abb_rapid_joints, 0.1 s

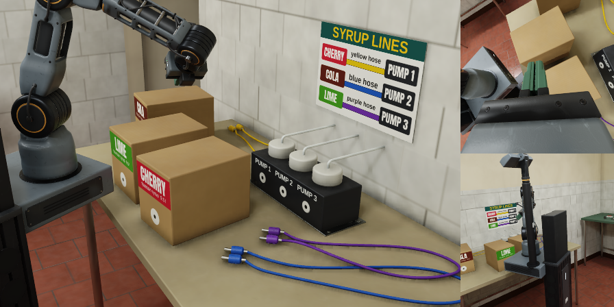R joints 62 10 108 44 96 56, 327 -227 410, 42 69 -59, 81 -57 -10, 1. Torso joints 579. Base. Camera -659 -1114 751, 74 54 -39, 59 -81 0
MoveAbsJ [62.2,9.7,108.0,44.2,95.5,56.5], vmax, fine, tool0;
g_MoveTo 0.6;
Set_torso [578.7];
Set_base [0.0,0.0,0.0];

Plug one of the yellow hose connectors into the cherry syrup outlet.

MoveAbsJ [56.5,17.5,100.1,39.5,98.9,50.4], vmax, fine, tool0;
g_MoveTo 0.0;
